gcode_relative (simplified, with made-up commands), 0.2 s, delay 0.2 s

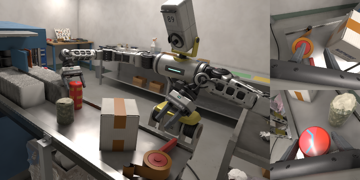R 445 -428 136, 9 67 -74, 99 -13 1, 90. L 466 170 187, 61 -29 -74, -43 -90 0, 52. Base. Camera 1035 467 541, -74 -58 -36, -64 76 10

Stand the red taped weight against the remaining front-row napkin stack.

T1 G91 G1 X-1.6 Y-9.6 Z13.4
